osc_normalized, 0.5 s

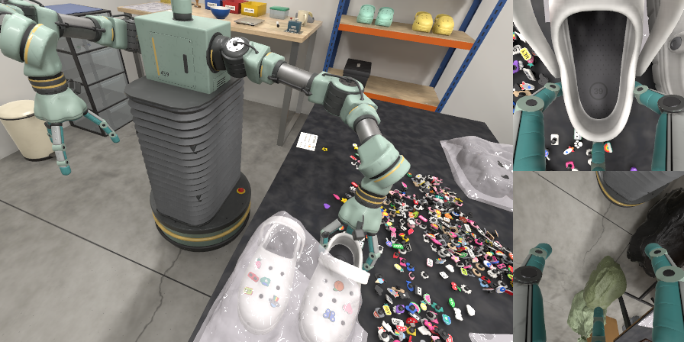R 521 13 197, 0 0 -100, 0 100 0, 142, tips 0 -82 147, 71 41 147, -71 41 147. L 426 690 47, 26 -3 -97, 40 -91 13, 88, tips 0 56 147, 47 -29 148, -39 -23 146. Camera 847 579 583, -73 -24 -64, -36 93 7

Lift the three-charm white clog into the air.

[-0.010, -0.045, -0.001, 0.235, 0.143, -0.019, -1.00, 0.000, 0.000, 0.000, 0.000, 0.000, 0.000, 0.000, 0.000, 0.000, -0.122, 0.019, 0.146, 0.000, 0.000, 0.000, -0.03, 0.000, 0.000, 0.000, 0.006, 0.007, -0.002, 0.000, 0.000, 0.000]
